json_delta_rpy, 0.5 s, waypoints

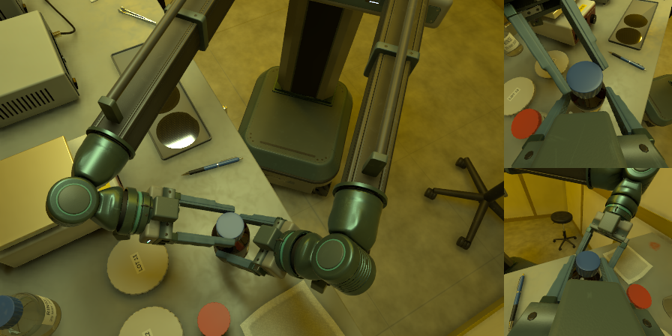R 829 -48 142, -27 84 -47, 95 30 0, 46. L 829 -35 86, -16 -69 -71, -97 23 0, 67. Camera 1004 25 743, -43 -9 -90, -28 96 4

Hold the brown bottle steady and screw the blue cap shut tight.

{"right": {"position": {"x": -2.0, "y": 2.0, "z": -0.4}, "rotation": {"roll": -0.1, "pitch": 0.1, "yaw": -29.1}, "grip": 0.45}, "left": {"position": {"x": 0.2, "y": 0.5, "z": 0.6}, "rotation": {"roll": 0.8, "pitch": -0.1, "yaw": 0.7}, "grip": 0.72}}
